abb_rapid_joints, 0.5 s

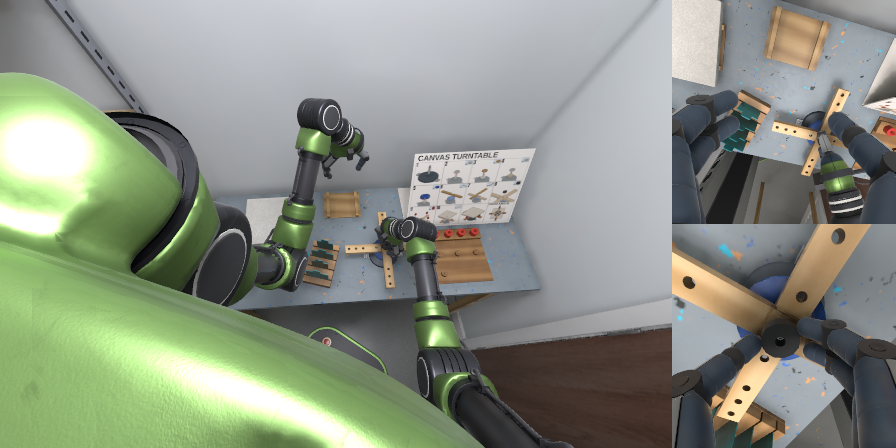R joints -31 13 73 28 -56 132, 498 83 92, 0 -1 -100, -35 -94 1, 32, tips 0 -28 145, 12 19 146, -12 23 147. L joints 14 12 117 31 -101 132, 536 292 335, 5 9 -99, 71 -71 -2, 74, tips 0 46 145, 12 -45 147, -12 -45 147. Torso joints 843. Base. Camera 87 36 979, 39 25 -89, 53 -85 0
T_ROB_R: MoveAbsJ [-31.4,12.7,73.5,28.1,-56.5,132.2], vmax, fine, tool0;
T_ROB_R: g_MoveTo 31.6;
T_ROB_R: Set_thumb [0.0,-27.6,144.9];
T_ROB_R: Set_index [11.5,19.0,146.3];
T_ROB_R: Set_middle [-11.5,23.2,146.6];
T_ROB_L: MoveAbsJ [14.4,11.8,116.9,30.6,-100.8,131.8], vmax, fine, tool0;
T_ROB_L: g_MoveTo 73.7;
T_ROB_L: Set_thumb [0.0,45.9,145.5];
T_ROB_L: Set_index [11.5,-45.0,147.0];
T_ROB_L: Set_middle [-11.5,-45.0,147.0];
Set_torso [842.6];
Set_base [0.0,0.0,0.0];

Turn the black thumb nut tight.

T_ROB_R: MoveAbsJ [-29.1,27.2,52.5,36.4,-94.7,66.9], vmax, fine, tool0;
T_ROB_R: g_MoveTo 38.3;
T_ROB_R: Set_thumb [0.0,-28.9,144.9];
T_ROB_R: Set_index [11.5,27.0,146.3];
T_ROB_R: Set_middle [-11.5,26.4,146.5];
T_ROB_L: g_MoveTo 73.9;
T_ROB_L: Set_thumb [0.0,45.8,145.9];
T_ROB_L: Set_index [11.5,-45.3,147.0];
T_ROB_L: Set_middle [-11.5,-45.3,147.0];
Set_base [0.1,-0.1,0.0];
